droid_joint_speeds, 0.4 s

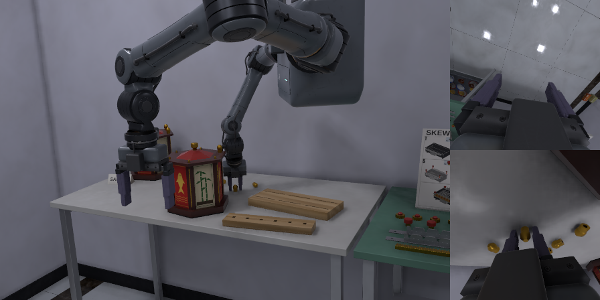R joints 44 82 -106 95 -32 -29 9, 215 -606 21, 0 -34 -94, 100 0 0, 32. L joints 115 55 -128 112 -69 7 -147, 440 329 297, 0 0 -100, 94 -34 0, 94. Torso joints 562. Base. Camera 282 1315 628, -2 -97 -23, -100 3 -5

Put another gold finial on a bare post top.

[0.00, 0.00, 0.00, 0.00, 0.02, 0.00, 0.00, 1.00, 0.00, 0.00, 0.00, 0.00, 0.00, 0.00, 0.00, 0.00, 0.000, 0.000, 0.000, 0.000]
